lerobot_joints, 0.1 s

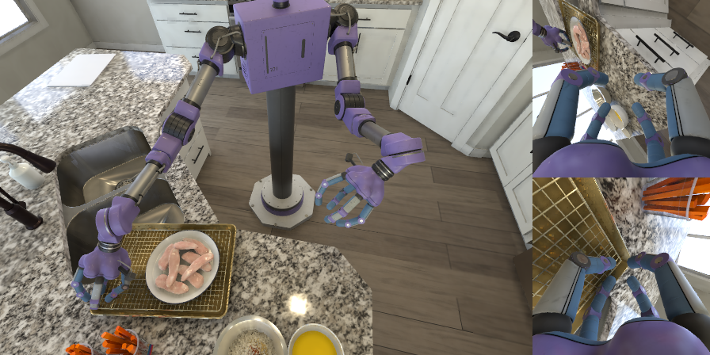R joints 50 39 38 25 -62 85, 748 -836 45, 47 -51 -72, -19 -86 48, 37, tips 0 -27 178, 29 0 179, 0 29 179, -29 0 178. L joints 55 -13 59 80 -121 18, 746 -72 172, 7 -73 -68, -70 45 -56, 70, tips 0 45 179, 44 0 179, 0 -45 179, -45 0 179. Camera 1103 -338 892, -60 12 -79, 27 96 -6
{"right_j1.pos": 50.0, "right_j2.pos": 38.6, "right_j3.pos": 37.7, "right_j4.pos": 25.1, "right_j5.pos": -61.8, "right_j6.pos": 84.9, "right_grip.pos": 19, "right_thumb_x.pos": 0.0, "right_thumb_y.pos": -27.3, "right_thumb_z.pos": 178.2, "right_index_x.pos": 28.7, "right_index_y.pos": -0.1, "right_index_z.pos": 179.1, "right_middle_x.pos": 0.0, "right_middle_y.pos": 29.2, "right_middle_z.pos": 179.0, "right_ring_x.pos": -28.7, "right_ring_y.pos": -0.3, "right_ring_z.pos": 178.4, "left_j1.pos": 54.7, "left_j2.pos": -12.9, "left_j3.pos": 59.0, "left_j4.pos": 79.7, "left_j5.pos": -120.7, "left_j6.pos": 18.0, "left_grip.pos": 36, "left_thumb_x.pos": 0.0, "left_thumb_y.pos": 44.5, "left_thumb_z.pos": 178.9, "left_index_x.pos": 44.4, "left_index_y.pos": 0.2, "left_index_z.pos": 178.7, "left_middle_x.pos": -0.3, "left_middle_y.pos": -44.7, "left_middle_z.pos": 179.1, "left_ring_x.pos": -44.6, "left_ring_y.pos": 0.1, "left_ring_z.pos": 178.8}

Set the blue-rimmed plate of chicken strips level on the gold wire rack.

{"right_j1.pos": 55.6, "right_j2.pos": 39.1, "right_j3.pos": 27.6, "right_j4.pos": 22.5, "right_j5.pos": -55.3, "right_j6.pos": 78.6, "right_grip.pos": 22, "right_thumb_x.pos": 0.0, "right_thumb_y.pos": -33.5, "right_thumb_z.pos": 180.5, "right_index_x.pos": 29.3, "right_index_y.pos": 0.4, "right_index_z.pos": 179.3, "right_middle_x.pos": -0.1, "right_middle_y.pos": 29.4, "right_middle_z.pos": 179.2, "right_ring_x.pos": -37.7, "right_ring_y.pos": 12.0, "right_ring_z.pos": 181.0, "left_j1.pos": 54.8, "left_j2.pos": -12.9, "left_j3.pos": 58.8, "left_j4.pos": 79.7, "left_j5.pos": -120.6, "left_j6.pos": 18.0, "left_grip.pos": 36, "left_thumb_x.pos": 0.0, "left_thumb_y.pos": 44.6, "left_thumb_z.pos": 178.9, "left_index_x.pos": 45.2, "left_index_y.pos": 0.5, "left_index_z.pos": 178.7, "left_middle_x.pos": -0.4, "left_middle_y.pos": -44.5, "left_middle_z.pos": 179.1, "left_ring_x.pos": -44.7, "left_ring_y.pos": 0.2, "left_ring_z.pos": 178.7}
